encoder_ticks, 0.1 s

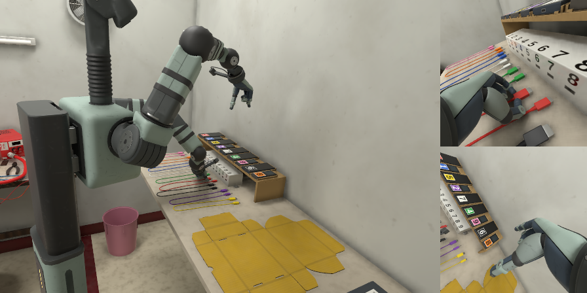R joints 156 9 42 87 48 -30 -13, 553 -101 427, 0 0 -100, 100 0 0, 61, tips 13 -11 103, 13 89 104, 5 37 62, -9 33 55. L joints 93 -11 30 69 62 15 84, 598 127 1, 48 -13 -87, -26 -97 0, 5, tips 14 -25 90, 15 -50 92, 5 -37 54, -8 -34 48. Torso joints 751. Base. Camera -264 -859 647, 65 68 -33, 74 -67 8
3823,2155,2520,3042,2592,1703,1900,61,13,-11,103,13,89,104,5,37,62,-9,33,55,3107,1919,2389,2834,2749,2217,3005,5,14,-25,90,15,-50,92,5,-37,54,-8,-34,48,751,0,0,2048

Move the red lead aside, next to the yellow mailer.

3823,2155,2520,3042,2592,1703,1900,61,13,-10,103,14,89,104,5,37,62,-9,33,55,3110,1923,2391,2850,2752,2223,3014,0,14,-27,89,15,-48,91,5,-37,55,-8,-34,49,751,0,0,2048
